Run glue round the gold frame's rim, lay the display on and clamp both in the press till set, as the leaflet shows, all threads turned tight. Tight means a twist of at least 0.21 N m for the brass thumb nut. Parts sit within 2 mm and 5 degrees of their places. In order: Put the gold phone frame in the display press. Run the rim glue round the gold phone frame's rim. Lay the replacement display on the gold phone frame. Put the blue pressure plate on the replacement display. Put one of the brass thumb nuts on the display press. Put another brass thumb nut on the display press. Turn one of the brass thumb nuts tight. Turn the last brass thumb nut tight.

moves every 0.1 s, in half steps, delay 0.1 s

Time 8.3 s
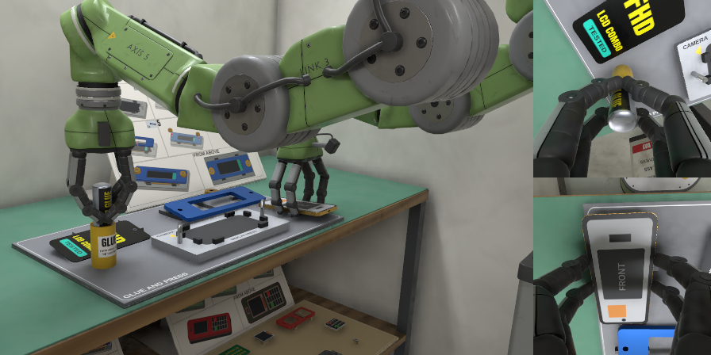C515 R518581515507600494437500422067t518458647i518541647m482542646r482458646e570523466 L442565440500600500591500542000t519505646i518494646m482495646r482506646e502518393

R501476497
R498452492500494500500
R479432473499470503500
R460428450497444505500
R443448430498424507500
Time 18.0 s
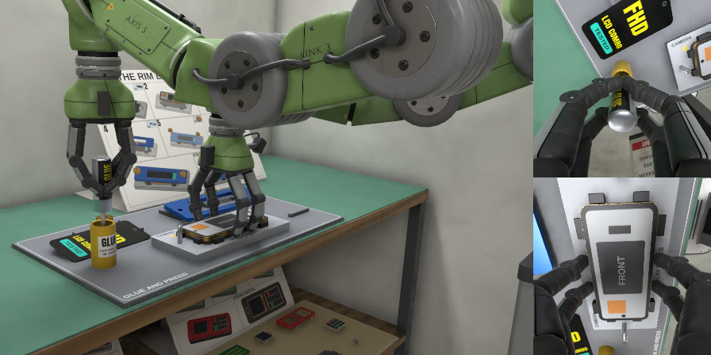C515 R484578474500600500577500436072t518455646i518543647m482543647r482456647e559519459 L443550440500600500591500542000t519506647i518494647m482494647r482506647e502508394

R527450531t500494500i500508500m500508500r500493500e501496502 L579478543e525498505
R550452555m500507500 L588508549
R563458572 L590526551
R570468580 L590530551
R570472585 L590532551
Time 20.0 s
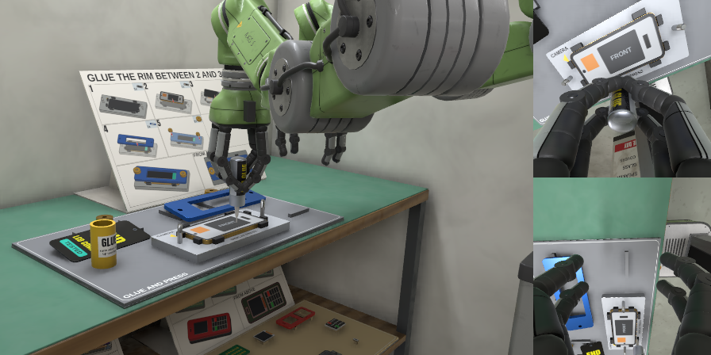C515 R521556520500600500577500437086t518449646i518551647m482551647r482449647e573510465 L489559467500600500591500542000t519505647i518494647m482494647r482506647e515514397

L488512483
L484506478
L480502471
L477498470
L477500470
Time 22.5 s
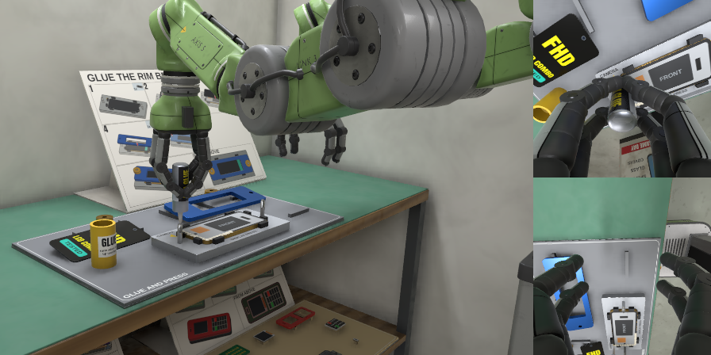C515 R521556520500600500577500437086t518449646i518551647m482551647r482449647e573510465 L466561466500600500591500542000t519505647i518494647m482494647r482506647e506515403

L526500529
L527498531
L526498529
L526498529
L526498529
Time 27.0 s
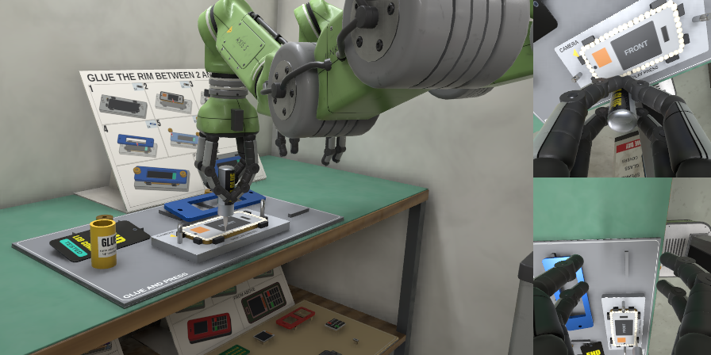C515 R521556520500600500577500437086t518449646i518551647m482551647r482449647e573510465 L484561461500600500591500542000t519505647i518494647m482494647r482506647e515515392

L481460481e496490499
L487470487e496494501
hold
hold
hold
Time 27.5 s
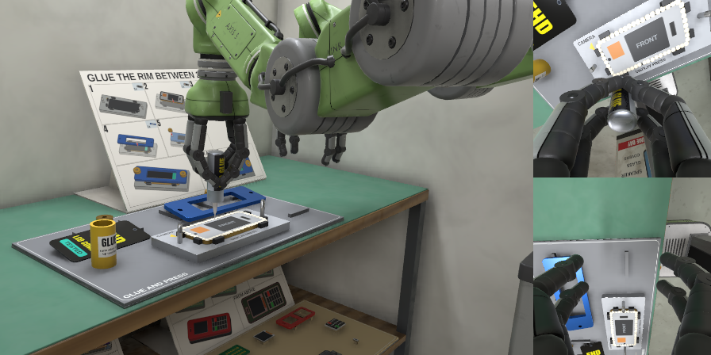C515 R521556520500600500577500437086t518449646i518551647m482551647r482449647e573509465 L481554458500600500591500542000t519505647i518494647m482494647r482506647e514513392

L482494489
L457488478
L430480466
L412476457
L402472452498500501500
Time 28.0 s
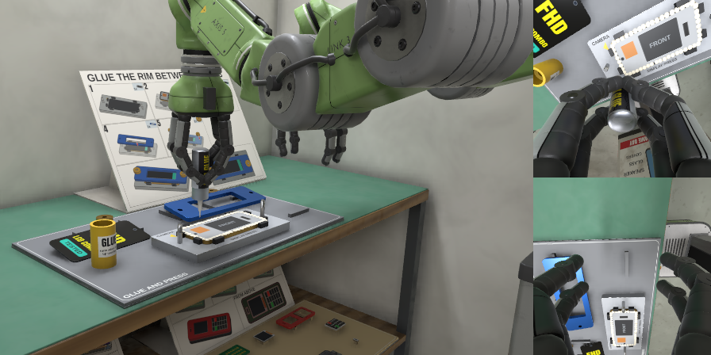C515 R521556520500600500577500437086t518449646i518551647m482551647r482449647e573509465 L473553454500600500591500542000t519505647i518494647m482494647r482506647e512512392

L400474451
L400476453499500503500e456494512
Re498502501 L407486455e454504513
Re498498501 L430516466499500503500e466518507
L457544478e484522501
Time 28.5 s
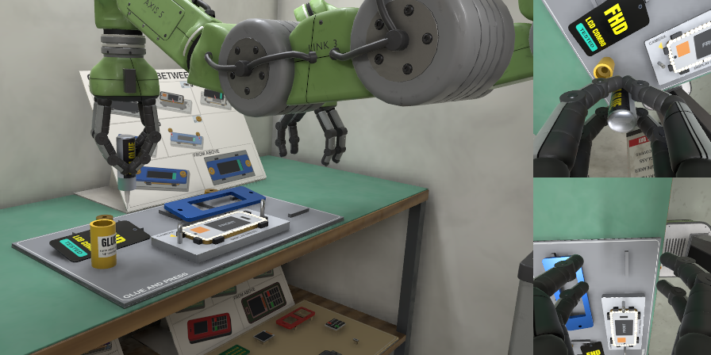C515 R521556520500600500577500437086t518449646i518551647m482551647r482449647e573510465 L446547442500600499591500542000t519505647i518494647m482494647r482506647e500510395

L484562489e499528496
Re499502503 L497560497e506530494
L502556499
L502548499
L502530499
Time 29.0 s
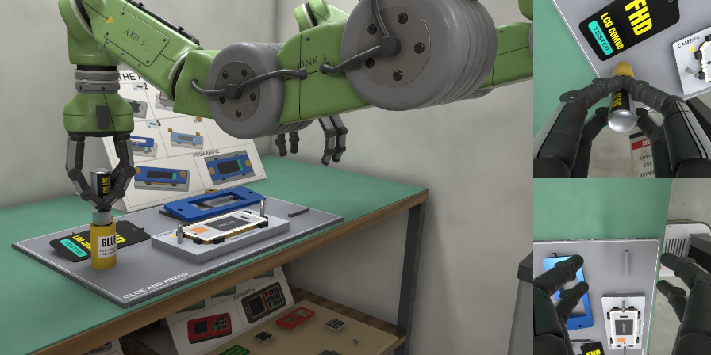C515 R521556520500600500577500437086t518449646i518551647m482551647r482449647e573510465 L442562440500600498591500542000t519505647i518494647m482494647r482506647e501517394

hold
hold
L504498499
Lt500491496i500514493m500514493r500486493
Lt500497497i500507495m500507495r500493495
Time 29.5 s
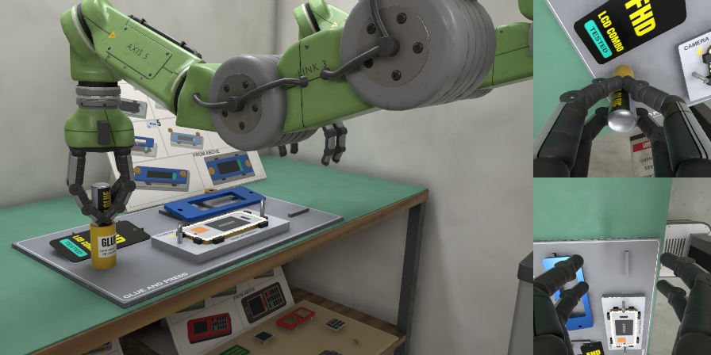C515 R521556520500600500577500437086t518449646i518551647m482551647r482449647e573510465 L442564440500600499591501542000t519505647i518494647m482494647r482506647e501518394

Lt500509500i500493499m500493499r500507499
Lt499516500i500484500m500484500r500516500
Lt499515501i500483501m500484501r500516501
Li500486501m500487501r500513501
Lt500504500i500494500m500494500r500506500
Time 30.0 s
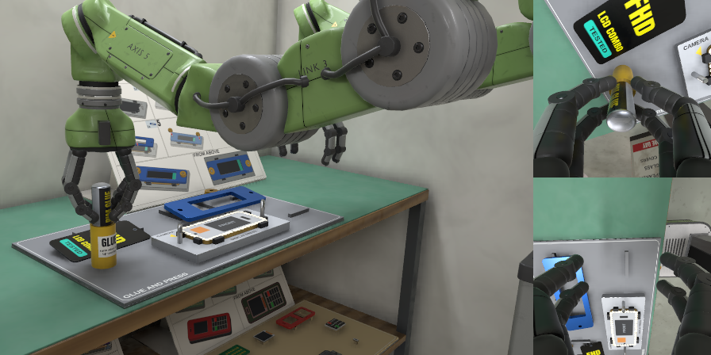C515 R521556520500600500577500437086t518449646i518551647m482551647r482449647e573510465 L442564440500600499591501542021t518519647i518483646m482483646r482517647e501518394

hold
hold
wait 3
L501496497
L501478497
L502456499
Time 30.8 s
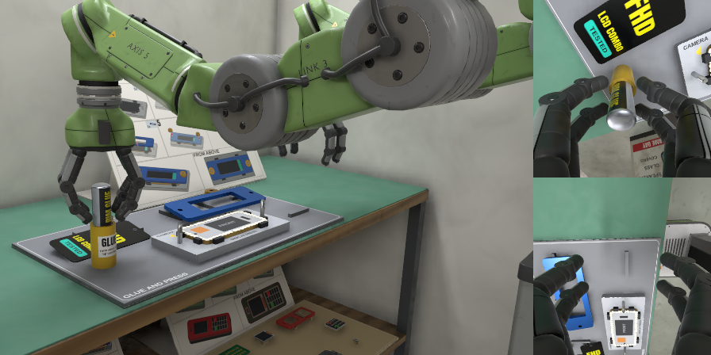C515 R521556520500600500577500437086t518449646i518551647m482551647r482449647e573510465 L442564440500600499591501542030t518523647i518477647m482477646r482523647e501518394

L503426501
L500412506501502502500t500499500i500501500m500501500r500499500
L492436532507510508500
L485482557513518515500
L483534569514522518500
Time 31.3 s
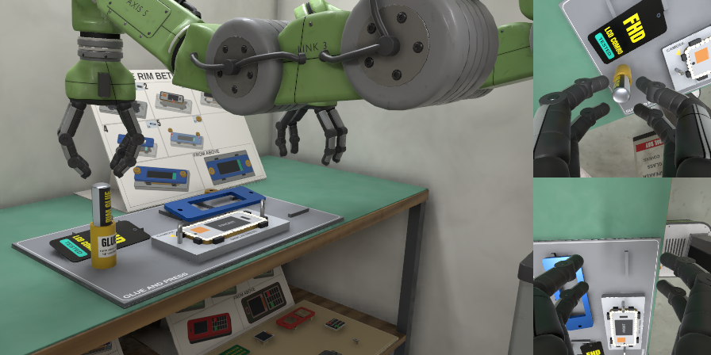C515 R521556520500600500577500437086t518449646i518551647m482551647r482449647e573510465 L440549446494600503593504536029t518522647i518478646m482478646r482522647e499511397

Re498498501 L485568564513520519500e502570514
L488592548509514516500
L493596532508510512500
L497582516
L499560504
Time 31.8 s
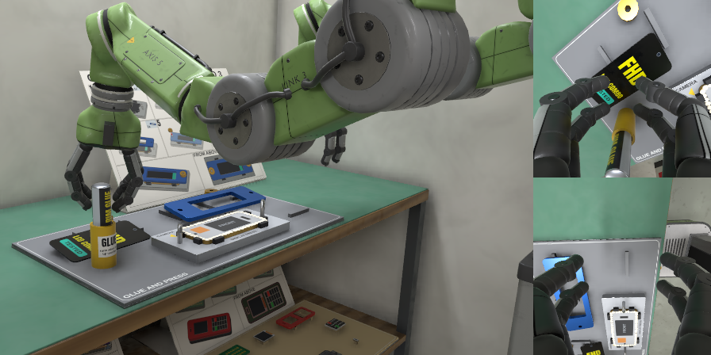C515 R521556520500600500577500437086t518449646i518551647m482551647r482449647e573510465 L437569458485598511596512525028t518522647i518478646m482478646r482522647e500524398

L502534499
hold
hold
hold
L500512500504486499500t500502500i500498500m500498500r500502500
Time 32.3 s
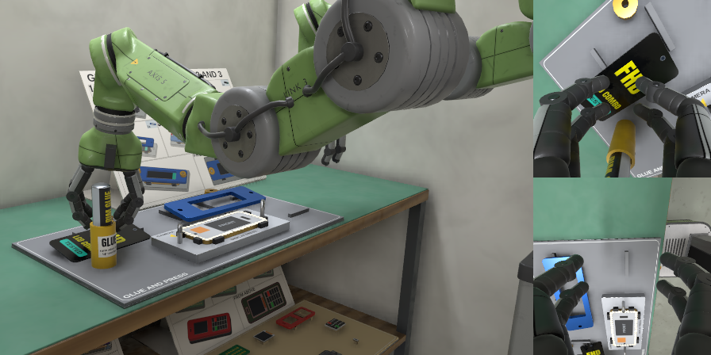C515 R521556520500600500577500437086t518449646i518551647m482551647r482449647e573510465 L437573458484598512596513526028t518522647i518478646m482478646r482522647e501526398

L499526503505474496500
L499532503503478497500
L497526503
L496516506499498496500
L494506508495500491500
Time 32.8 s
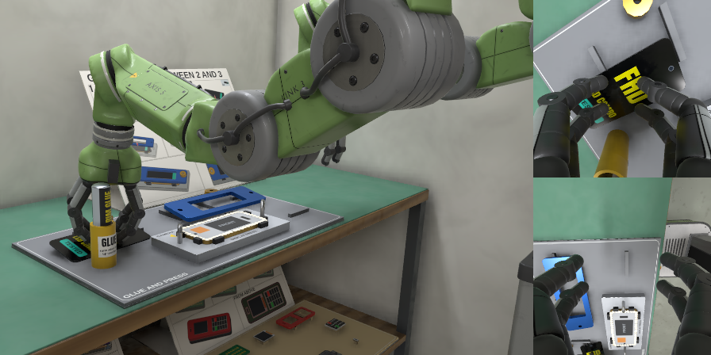C515 R521556520500600500577500437086t518449646i518551647m482551647r482449647e573510465 L436580459484598512592510538032t518524647i518476646m482476646r482524647e501527398

L494500508492500490500
L495500510490500489500
L495502510490500489500
L495502510492500488500i500499500r500501500
L495500510492500488500i500499501m500499501
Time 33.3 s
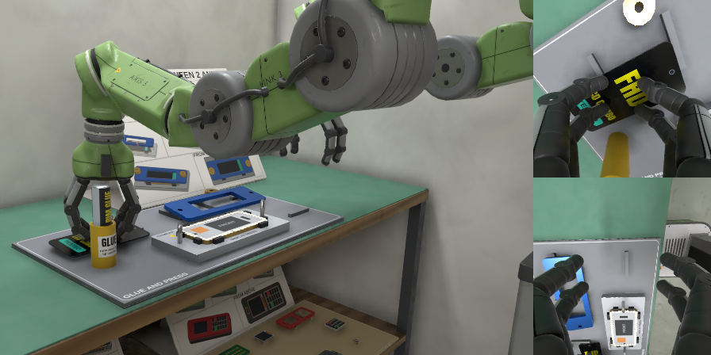C515 R521556520500600500577500437086t518449646i518551647m482551647r482449647e573510465 L434579461494600504592504538032t518524647i518476646m482476646r482524646e494523404

L497496509492502490500t500503500i500496501m500496501r500504501
L497488505t500509500i500490501m500489501r500511501
L501478502499504498500t500514500i500486500m500482500r500515500
L504476501502526499500t500517500i500483500m500483500r500517500
L509482501500552500500t500515500i500484500m500485500r500515500
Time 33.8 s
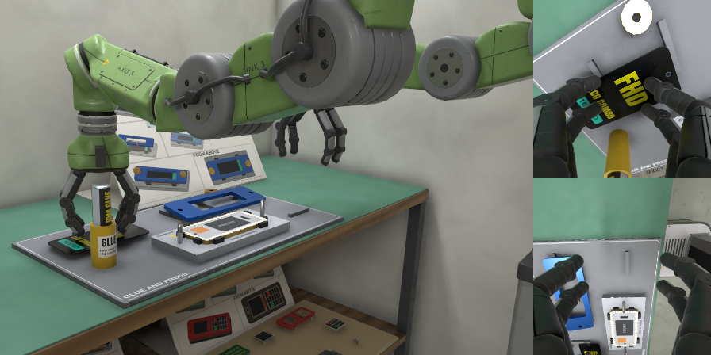C515 R521556520500600500577500437086t518449646i518551647m482551647r482449647e573510465 L434576463500600500595500531059t518538647i518463647m482461647r482538647e489518409

L509488503500574500500r500510500
L510492505500584500500i500495499m500496499
Re499498503 L511496507500588500500e502514506
L511496507500586500500e502514506
L508496506500570500500e499508504
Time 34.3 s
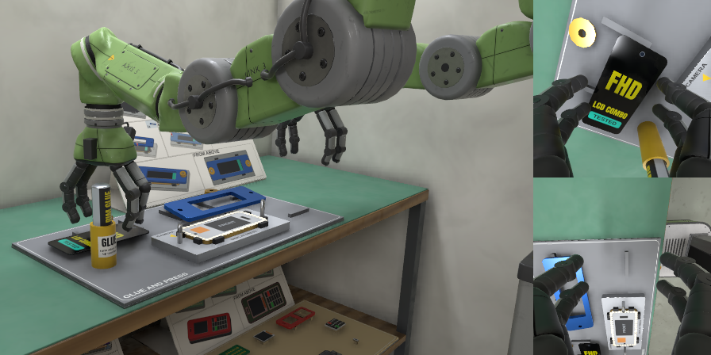C515 R521556520500600500577500437086t518449646i518551647m482551647r482449647e573509465 L436575465500600500592500461078t518547647i518453647m482453646r482547647e490520410

L509496501500552500500e501504504
L506496500500528500500e499502503
hold
hold
hold
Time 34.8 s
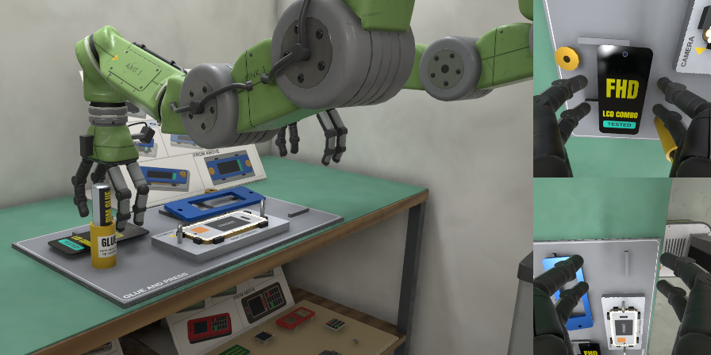C515 R521556520500600500577500437086t518449646i518551647m482551647r482449647e573510465 L437574466500600500580500440078t518547647i518453646m482453646r482547647e490521410

L499518496500504500500
L498536494500510500500
L500540494
L501530496
L501516497
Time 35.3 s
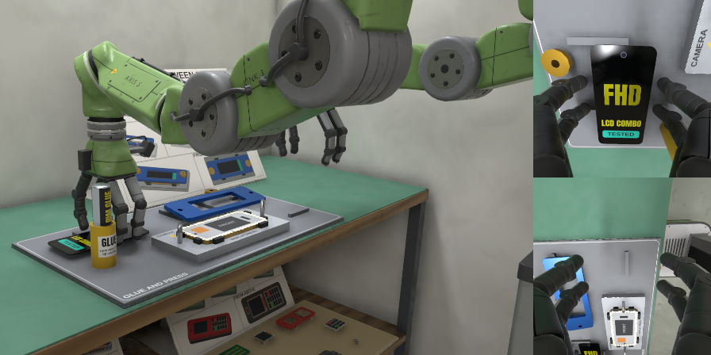C515 R521556520500600500577500437086t518449646i518551647m482551647r482449647e573510465 L437581465500600500577500436078t518547647i518453646m482453646r482547647e491523409

hold
hold
Lt500497500i500503500m500503500r500497500
Lt500495500i500505500m500506500r500495500
Li500505500
Lt500496500i500505500m500505500r500495500
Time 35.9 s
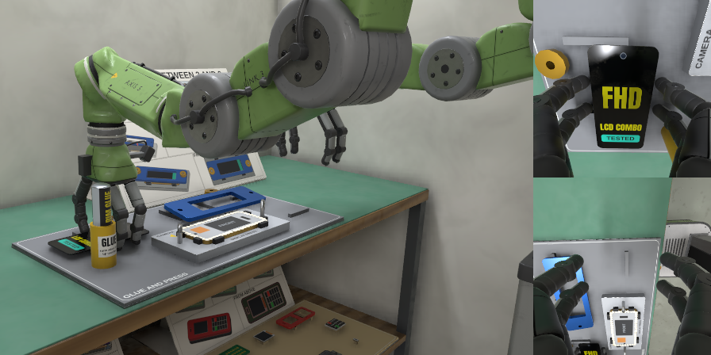C515 R521556520500600500577500437086t518449646i518551647m482551647r482449647e573510465 L437582465500600500577500436070t518543647i518457646m482457646r482547647e491524410

Lt500496500i500504500m500504500r500495500
Lt500501500m500501500r500495500
Lt500501500i500501500r500495500
Lr500495500
Lr500499500
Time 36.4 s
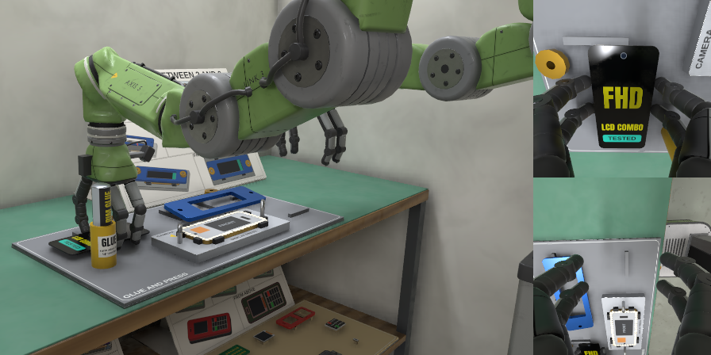C515 R521556520500600500577500437086t518449646i518551647m482551647r482449647e573510465 L437582465500600500577500436070t518544647i518458646m482458646r482544646e491524409

Lt500496500i500506500m500506500r500494500
Lt500492499i500512499m500512499r500488499
Lt500489499i500516499m500515499r500484499
hold
Li500514498m500514498
hold
Lt500491499
Lr500486499
L502498499
L502480499500502500500
L504458499500506500500
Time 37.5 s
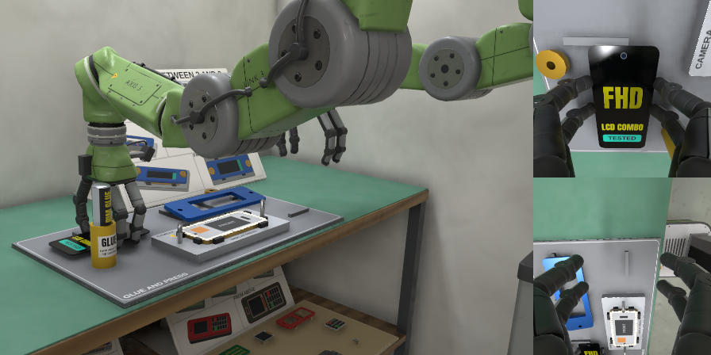C515 R521556520500600500577500437086t518449646i518551647m482551647r482449647e573510465 L437581465500600500577500436066t518542647i518460646m482460646r482542647e491523410

L511438501500524500500
L523434501500544500500
L532452500500560500500
L534476501500568500500
L537492503500574500500
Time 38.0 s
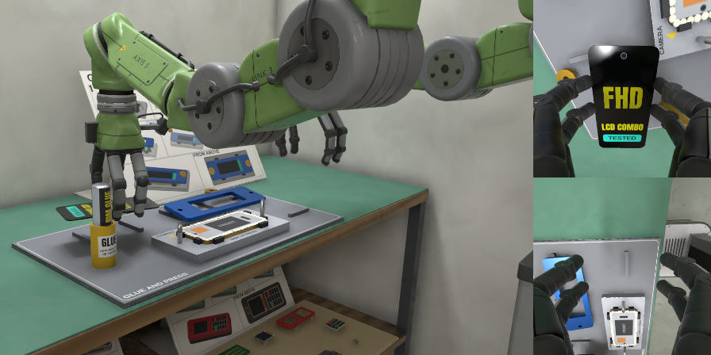C515 R521556520500600500577500437086t518449646i518551647m482551647r482449647e573510465 L442569465499600501546501411066t518542647i518460646m482460646r482542647e494521409

L537498503499576498500
L537500503497574499500
L537500503498574501500
L537498503500574500500e516518497
Re499504503 L536498501500574500500e514520498
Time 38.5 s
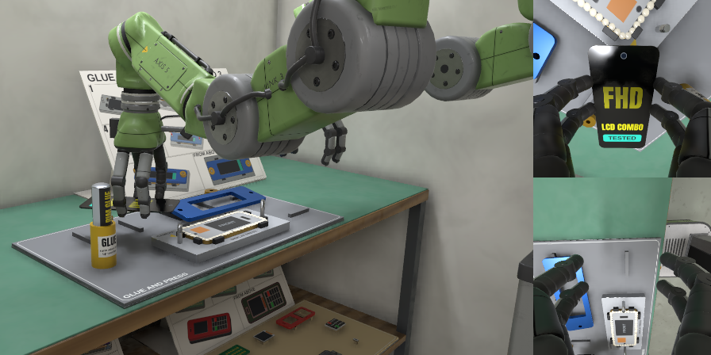C515 R521556520500600500577500437086t518449646i518551647m482551647r482449647e573510465 L452569467499600500481500402066t518542647i518460646m482460646r482542647e498525407

L536498501500574500500
L537498503500574500500
L537498503499572498500
L537498503499572498500
L536498501500574500500
